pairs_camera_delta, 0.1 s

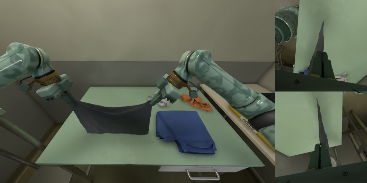R 67 47 401, -54 65 54, -6 61 -79, 2. L -289 55 414, 23 76 61, -5 -62 79, 2. Base. Head 0 38. Camera 1388, 0 -79 -62

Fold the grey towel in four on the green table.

R: position x=+0 y=+8 z=+13 grip=+1 | L: position x=+0 y=+9 z=+13 rotation rx=+0.0 ry=+0.1 rz=+0.1 grip=+1 | base forward=+0 left=+0 turn_left=+0.0
